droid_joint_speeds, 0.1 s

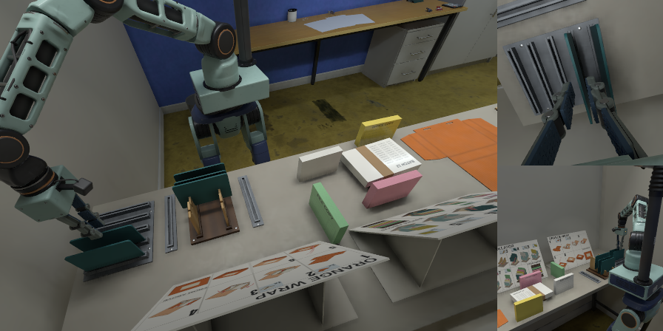R joints 61 55 22 68 -20 60 -123, 441 -471 146, 0 0 -100, 100 -8 0, 21. Torso joints 414. Base. Camera 842 -151 638, -66 17 -73, 34 94 -8

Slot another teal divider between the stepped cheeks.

[-0.01, 0.15, -0.05, 0.05, -0.04, -0.20, 0.02, 0.85, 0.000, 0.000, 0.000, 0.00]
